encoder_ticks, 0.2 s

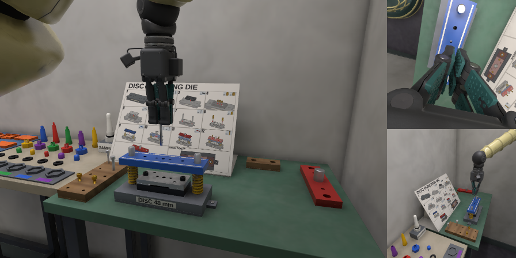R joints 164 46 20 126 -54 -65 -36, 558 -307 1006, 0 2 -100, 98 -21 0, 4. Torso joints 522. Base. Camera 21 -428 1114, 97 8 -24, 8 -100 0
3912,2567,2271,3477,1435,1313,1635,4,522,0,0,2048

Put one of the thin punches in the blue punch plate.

3930,2586,2242,3488,1415,1306,1628,0,523,0,0,2048
